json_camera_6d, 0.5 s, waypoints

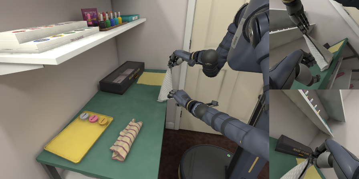R 212 -146 841, -37 44 82, -53 -82 20, 0, tips 15 40 126, 22 52 126, 5 51 126, -13 47 122, -27 49 109. L 238 61 832, -22 31 93, 33 92 -23, 34, tips 15 -23 125, 21 -72 125, 4 -71 125, -13 -72 122, -27 -74 109. Base. Camera 1021, -6 -86 -50
{"right": {"position": [0.212, -0.146, 0.841], "rotation": [-0.762, 0.364, -0.536, -0.534, -0.822, 0.200], "gripper": 0.000, "thumb": [0.015, 0.040, 0.126], "index": [0.022, 0.052, 0.126], "middle": [0.005, 0.051, 0.126], "ring": [-0.013, 0.047, 0.122], "little": [-0.027, 0.049, 0.109]}, "left": {"position": [0.238, 0.061, 0.832], "rotation": [0.918, -0.254, 0.304, 0.329, 0.917, -0.227], "gripper": 0.034, "thumb": [0.015, -0.023, 0.125], "index": [0.021, -0.072, 0.125], "middle": [0.004, -0.071, 0.125], "ring": [-0.013, -0.072, 0.122], "little": [-0.027, -0.074, 0.109]}, "base": [0.000, 0.000, 0.000]}

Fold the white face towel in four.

{"right": {"position": [0.212, -0.145, 0.841], "rotation": [-0.762, 0.364, -0.536, -0.534, -0.821, 0.201], "gripper": 0.000, "thumb": [0.018, 0.070, 0.112], "index": [0.020, 0.034, 0.118], "middle": [0.005, 0.044, 0.122], "ring": [-0.013, 0.047, 0.122], "little": [-0.027, 0.049, 0.109]}, "left": {"position": [0.238, 0.079, 0.829], "rotation": [0.853, -0.374, 0.363, 0.463, 0.863, -0.200], "gripper": 0.027, "thumb": [0.016, -0.028, 0.123], "index": [0.021, -0.070, 0.125], "middle": [0.004, -0.069, 0.125], "ring": [-0.013, -0.070, 0.122], "little": [-0.027, -0.072, 0.109]}, "base": [0.000, 0.000, 0.000]}
